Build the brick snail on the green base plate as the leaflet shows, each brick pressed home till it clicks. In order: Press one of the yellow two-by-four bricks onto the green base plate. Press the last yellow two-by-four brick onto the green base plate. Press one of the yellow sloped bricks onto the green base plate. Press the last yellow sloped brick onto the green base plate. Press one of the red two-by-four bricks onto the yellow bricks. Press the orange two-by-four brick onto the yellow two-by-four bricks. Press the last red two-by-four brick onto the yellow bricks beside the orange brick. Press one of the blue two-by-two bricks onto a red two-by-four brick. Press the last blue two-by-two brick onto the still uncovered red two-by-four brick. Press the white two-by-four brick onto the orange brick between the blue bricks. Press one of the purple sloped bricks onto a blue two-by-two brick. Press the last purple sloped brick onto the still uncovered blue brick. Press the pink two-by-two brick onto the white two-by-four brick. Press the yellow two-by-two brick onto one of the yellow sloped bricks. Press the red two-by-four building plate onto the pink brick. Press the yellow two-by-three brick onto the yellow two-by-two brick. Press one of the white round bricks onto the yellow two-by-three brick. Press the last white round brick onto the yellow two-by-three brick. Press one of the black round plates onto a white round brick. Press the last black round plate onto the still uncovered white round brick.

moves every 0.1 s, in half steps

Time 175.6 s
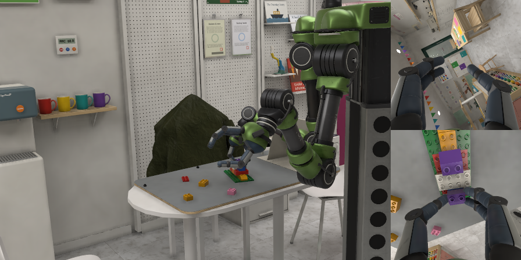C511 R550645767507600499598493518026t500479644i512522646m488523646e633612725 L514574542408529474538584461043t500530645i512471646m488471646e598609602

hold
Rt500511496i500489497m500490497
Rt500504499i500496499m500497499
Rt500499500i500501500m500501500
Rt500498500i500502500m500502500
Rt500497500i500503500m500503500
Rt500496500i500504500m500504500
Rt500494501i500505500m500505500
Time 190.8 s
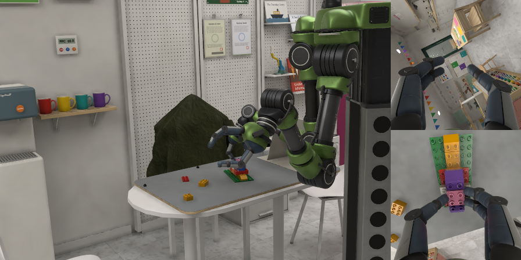C511 R549644775502600503597497524026t500479644i512522646m488521646e629613726 L514574542408529474538584461043t500530645i512471646m488471646e598609602

R503524501
R503522501
R504516500t500514496i500485495
R503506501t500516495i500487496
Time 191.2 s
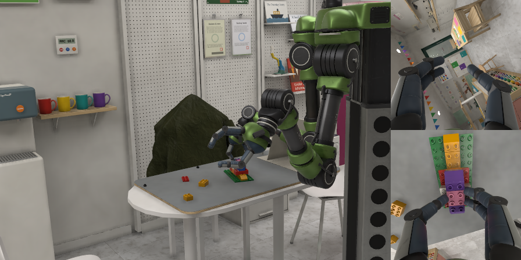C511 R549645775502600503597497524026t500478644i512521646m488521646e630613726 L514574542408529474538584461043t500530645i512471646m488471646e598609602

R503498501
R503496501
hold
hold
hold
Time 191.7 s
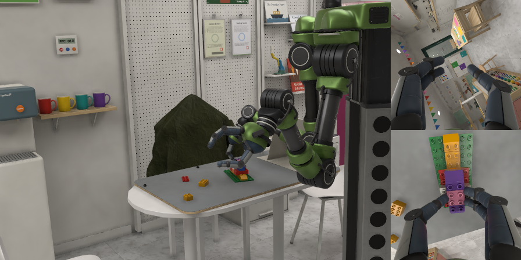C511 R549645775503600502597497524026t500478644i512522646m488521646e630613726 L514574542408529474538584461043t500530645i512471646m488471646e598609602

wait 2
Rt500512496i500490497m500489497
Rt500504499i500496499m500496499
Rt500499500i500501500m500501500
Rt500498500i500502500m500502500
Rt500497500i500503500m500503500
Rt500497500i500503500m500503500
Rt500497500i500503500m500503500
Ri500503500m500503500
Rt500497501
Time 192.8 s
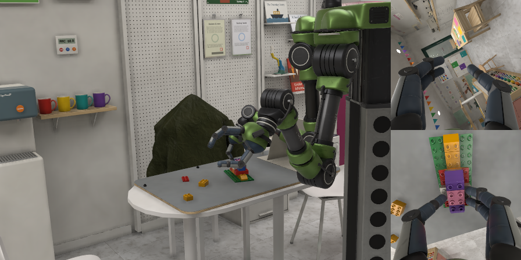C511 R549644775503600502597497524037t500473644i512527646m488527646e630613726 L514574542408529474538584461043t500530645i512471646m488471646e598609602

Rm500502500
R501498502i500501500
R501488502
R501478502t500499500
R500470500
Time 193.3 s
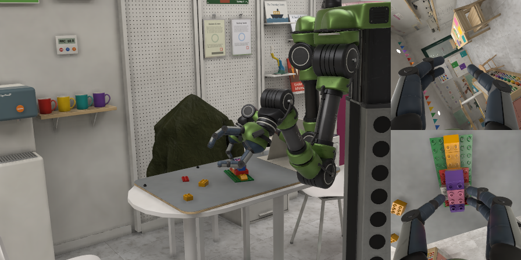C511 R549643775503600502597497524040t500471645i512528646m488528646e629613727 L514574542408529474538584461043t500530645i512471646m488471646e598609602

R500468500
R501474502
R503486501
R503494501
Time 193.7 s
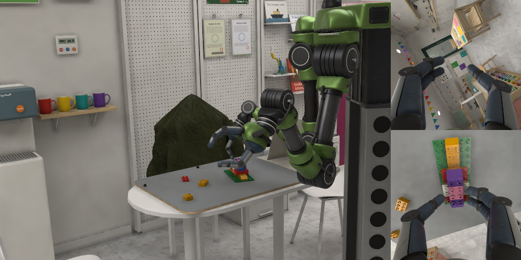C511 R549639775503600503597497524041t500470645i512528646m488528646e628613728 L514574542408529474538584461043t500530645i512471646m488471646e598609602

hold
hold
hold
R485484483t500499500i500501500m500501500
R468472463500498500500
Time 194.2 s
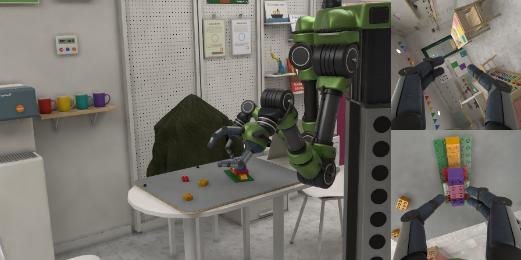C511 R548638773503600502597497524041t500470645i512529646m488529646e628613728 L514574542408529474538584461043t500530645i512471646m488471646e598609602

R445470435500494500500
R427482414498490501500
R413496398498488501500
R409508392497488502500
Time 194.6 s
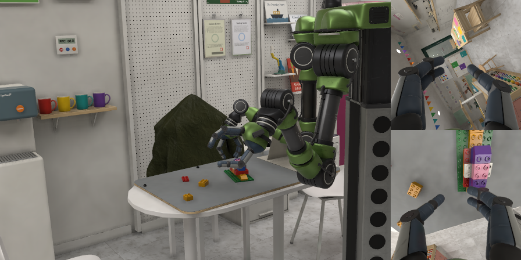C511 R536635760503600503596497529042t500470645i512529646m488529646e624613731 L514574542408529474538584461043t500530645i512471646m488471646e598609602

R408514390497488502500
R408518390497488502500
R408520390497488502500
R408524390498488504500
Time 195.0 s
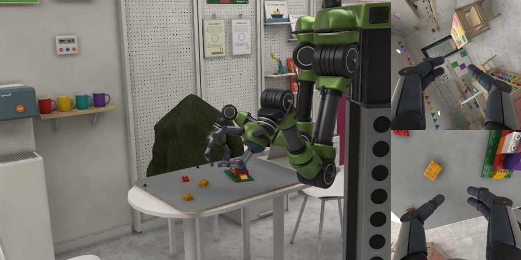C511 R520638742502600502594497535042t500470645i512529646m488529646e616613734 L514574542408529474538584461043t500530645i512471646m488471646e598609602

R409526392498486504500
R409526392498486504500
R409528392497486502500
R409528392497488502500
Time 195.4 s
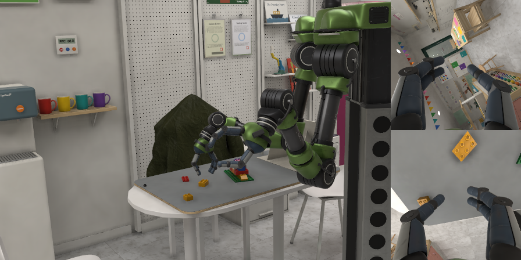C511 R505643724502600501591498542042t500470645i512529646m488529646e604612733 L514574542408529474538584461043t500530645i512471646m488471646e598609602

R408532394498488501500
R411534395498488501500
R421536408498488504500
R437536426498490504500
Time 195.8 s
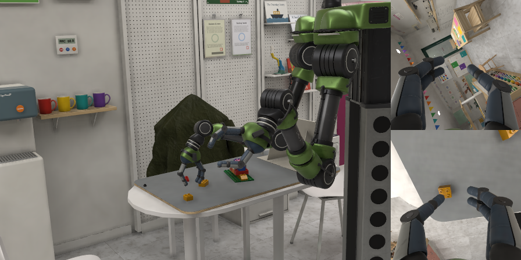C511 R491648707502600501588498548042t500470645i512529646m488529646e591608729 L514574542408529474538584461043t500530645i512471646m488471646e598609602

R460528454
hold
hold
hold
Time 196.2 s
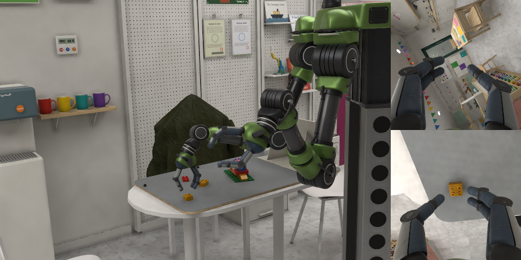C511 R487651703501600500587500550042t500470645i512529646m488529646e586606727 L514574542408529474538584461043t500530645i512471646m488471646e598609602

hold
hold
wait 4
R501526502
R503550501
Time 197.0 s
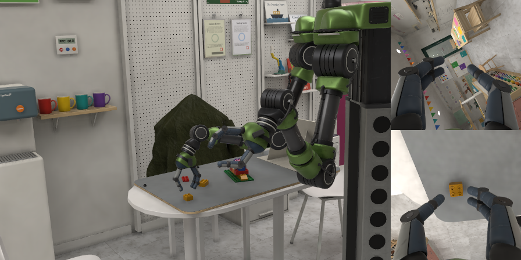C511 R487652703500600500587500550042t500470645i512529646m488529646e586606727 L514574542408529474538584461043t500530645i512471646m488471646e598609602

R503554501
R503540501
R503522501
R503510501
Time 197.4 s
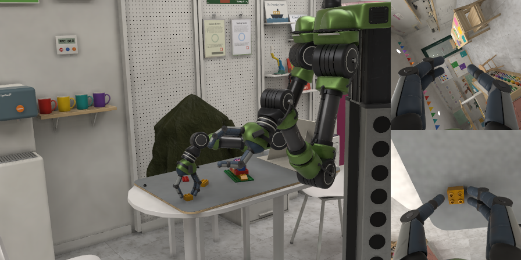C511 R487660703501600500587500550042t500470645i512529646m488529646e587607727 L514574542408529474538584461043t500530645i512471646m488471646e598609602

hold
hold
hold
Rt500508500i500492500m500492500
Rt500502500i500499500m500499500
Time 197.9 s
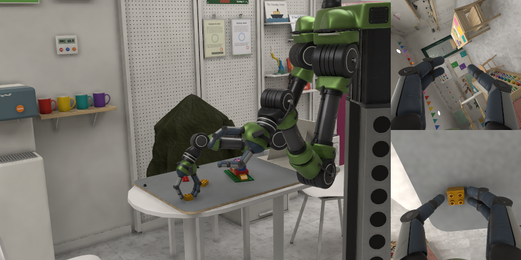C511 R487660703500600500587500550040t500471645i512528647m488528646e587607727 L514574542408529474538584461043t500530645i512471646m488471646e598609602

Rt500507498i500494499m500494499
Rt500505500i500495500m500495500
Rt500504500i500495500m500495500
Rt500500501i500496500m500496500
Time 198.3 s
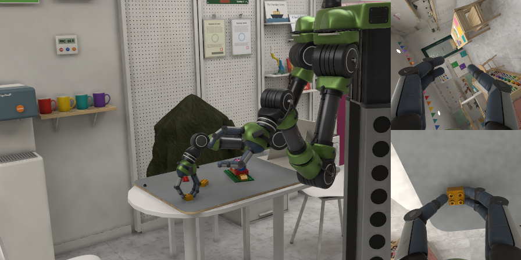C511 R487660703500600500587500550029t500476645i512523647m488523647e587607727 L514574542408529474538584461043t500530645i512471646m488471646e598609602

Rt500504499i500497499m500497499
Rt500511496i500492497m500492497
Rt500518493i500488496m500488496
Ri500488496
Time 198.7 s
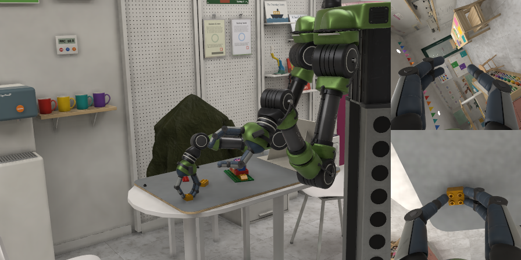C511 R487660703500600500587500550026t500478644i512522646m488522646e587607727 L514574542408529474538584461043t500530645i512471646m488471646e598609602

R506484506t500517494i500487496m500487496
R513460513
R531438528500502500500
R553426550500506500500
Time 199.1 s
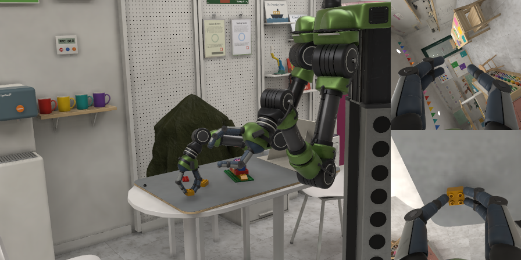C511 R489654705500600500587500549026t500478644i512522646m488522646e589607727 L514574542408529474538584461043t500530645i512471646m488471646e598609602

R576430568502508499500
R590442583501510497500
R594454593501510497500
R592464601501510497500
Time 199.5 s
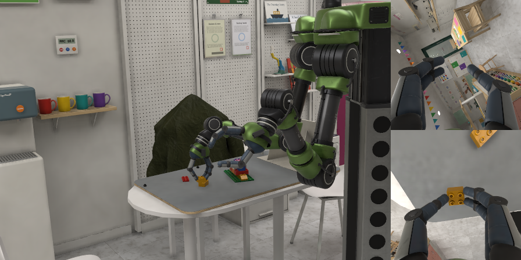C511 R503644718500600500590500545026t500478644i512522646m488522646e600611731 L514574542408529474538584461043t500530645i512471646m488471646e598609602

R584470608501510497500
R576474618501510497500
R566480624501508497500
R557484629502508499500
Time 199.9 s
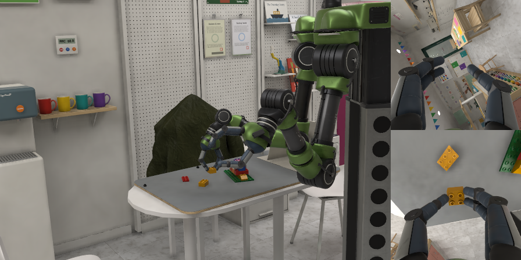C511 R515640737501600500592499540026t500478644i512522646m488522646e611613734 L514574542408529474538584461043t500530645i512471646m488471646e598609602

R549486632502508499500
R544488635502510499500
R538490636502510499500
R534492638502510496500
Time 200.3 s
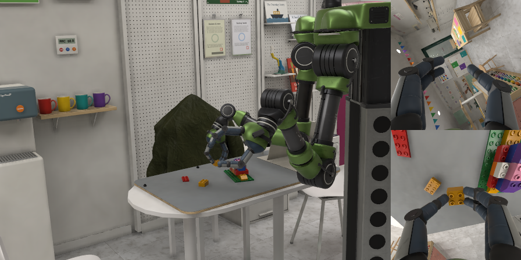C511 R522639759501600500594499535026t500478644i512522646m488522646e613613736 L514574542408529474538584461043t500530645i512471646m488471646e598609602

R532494637502510496500
R533494636502510499500
R540498635502510499500
R549500632502510499500
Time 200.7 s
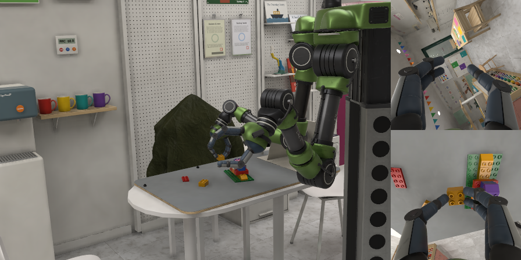C511 R527638781502600500596498530026t500478644i512522646m488522646e610612740 L514574542408529474538584461043t500530645i512471646m488471646e598609602

R566510612502510499500
R588524580502508499500
R590544544502508499500
R574562518502508499500
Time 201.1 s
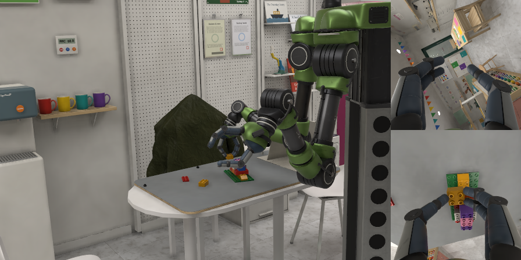C511 R540643794503600500597497525026t500479644i512522646m488522646e613612741 L514574543408529474538584461043t500530645i512471646m488471646e598609602

R545560505
R523542500501504497500
hold
hold
